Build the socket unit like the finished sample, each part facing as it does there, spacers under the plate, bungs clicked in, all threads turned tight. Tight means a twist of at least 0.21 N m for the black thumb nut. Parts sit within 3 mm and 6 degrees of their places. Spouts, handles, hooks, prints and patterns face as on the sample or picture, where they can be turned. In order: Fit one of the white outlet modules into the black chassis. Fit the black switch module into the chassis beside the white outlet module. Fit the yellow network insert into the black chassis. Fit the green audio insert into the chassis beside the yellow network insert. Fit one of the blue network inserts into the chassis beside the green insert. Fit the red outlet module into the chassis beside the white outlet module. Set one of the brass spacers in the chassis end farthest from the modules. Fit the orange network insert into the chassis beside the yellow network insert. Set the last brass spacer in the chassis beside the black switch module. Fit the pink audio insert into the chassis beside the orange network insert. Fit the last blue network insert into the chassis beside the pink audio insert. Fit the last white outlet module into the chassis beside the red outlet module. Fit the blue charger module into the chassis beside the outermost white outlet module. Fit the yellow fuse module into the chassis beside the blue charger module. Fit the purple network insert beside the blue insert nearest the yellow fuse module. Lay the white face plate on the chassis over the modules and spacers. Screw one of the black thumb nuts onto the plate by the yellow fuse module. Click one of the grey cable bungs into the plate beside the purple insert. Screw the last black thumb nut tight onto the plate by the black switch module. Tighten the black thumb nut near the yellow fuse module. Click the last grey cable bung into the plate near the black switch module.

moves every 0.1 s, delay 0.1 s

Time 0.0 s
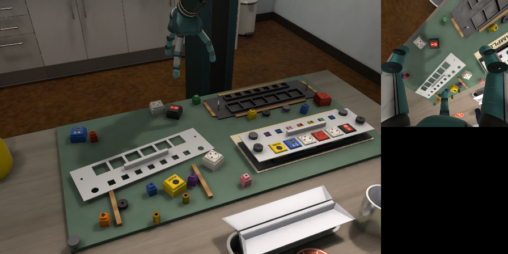C537 R494617486500600500567500426148t500416653i573542653m427542653e532563534

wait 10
R500501500t500506500i495497500m505497500
R500503500t500512500i490494500m510494500
Rt500511500i490494500m510494500
Rt500509500i491495500m509495500
Rt500506500i491495500m509495500
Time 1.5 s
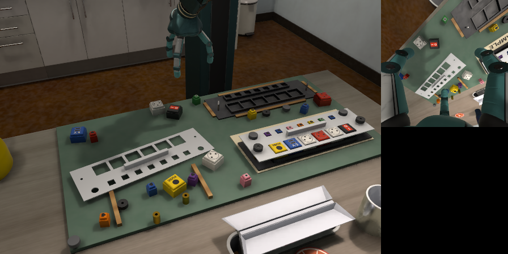C537 R494618486500600500567500426130t500426653i564537653m436537653e532563534

Rt500505500i491495500m509495500
Rt500505500i491495500m509495500
Rt500507500i491495500m509495500
Rt500508500i491495500m509495500 B499500497
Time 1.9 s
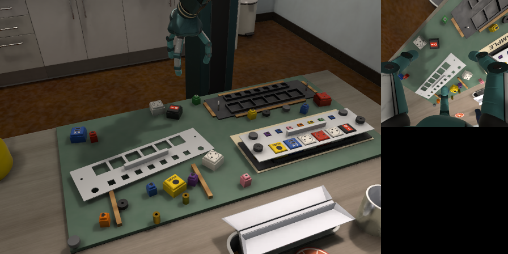C537 R494618486500600500567500426110t500434653i553531653m447531653e532563534

Rt500508500i490494500m510494500 B496500488
Rt500508500i490494500m510494500 B491500474
Rt500508500i496498500m504498500 B486501459
R497499502t500508500i496498500m504498500 B482501446
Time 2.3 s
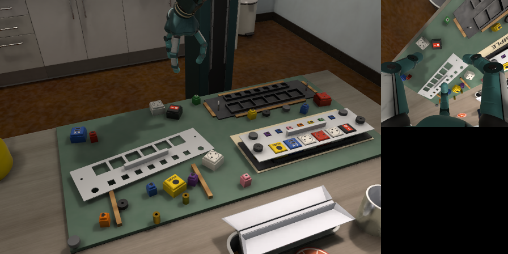C537 R490618488500600500565500424086t500444653i542524653m458524653e529563535

Rt500509500 B478501436
Rt500503500i493496499m507496499 B475502428
R500500501t500513497i480489494m520489494 B473502422
Rt500502500i499499500m501499500 B473502421
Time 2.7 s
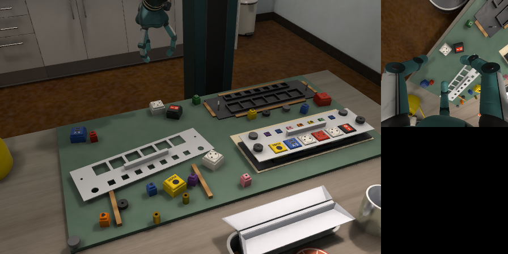C537 R466618506500600500550500414073t500453653i538522653m462522653e513563545

Ri506503501m494503501 B474502424
Rt500496501 B475502427
B478502434
B481501445
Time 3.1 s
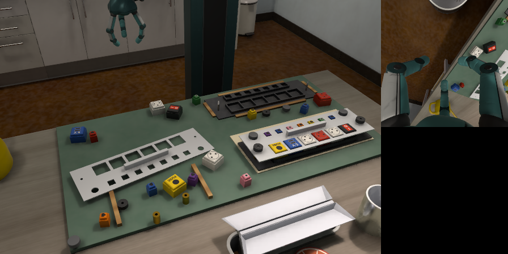C537 R440618534500600500530500405069t500456653i536521652m464521652e494563562

B485501457
B489501471
R502500498 B495500484
B501500490
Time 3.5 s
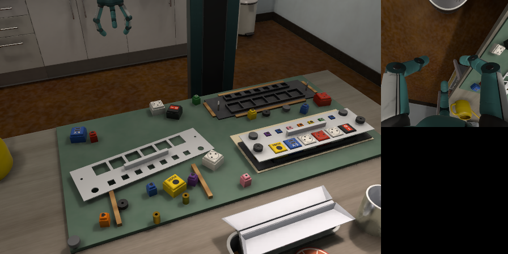C537 R428618554500600500517500402072t500455653i538522652m462522652e485563574

R501500497 B508500484
R500500498 B515500468
B521499451
B527499437
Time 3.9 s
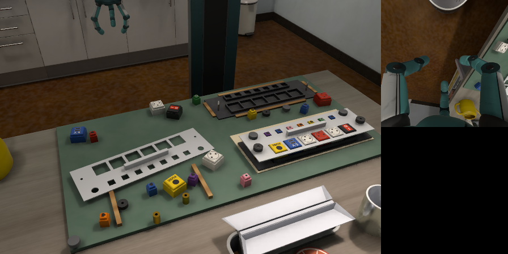C537 R426617556500600500513500401072t500455653i538522652m462522652e484563573

R499501500 B531498429
B534498423
R500500500 B534498421
B533498423
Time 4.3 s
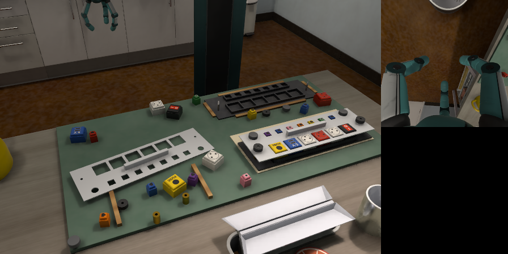C537 R415618565500600500494500400072t500455653i538522652m462522652e475563571

B531498427
B528498435
B523499447
R500500500 B517499462
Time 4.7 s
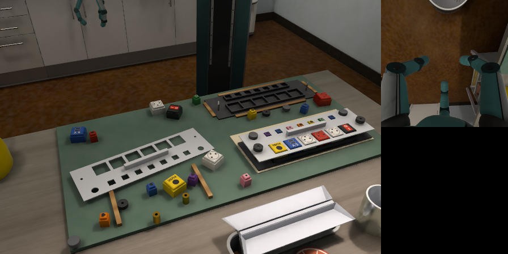C537 R406618576500600500474500403072t500455653i538522652m462522652e466563570

B510499478
R501499500
R501499500
hold
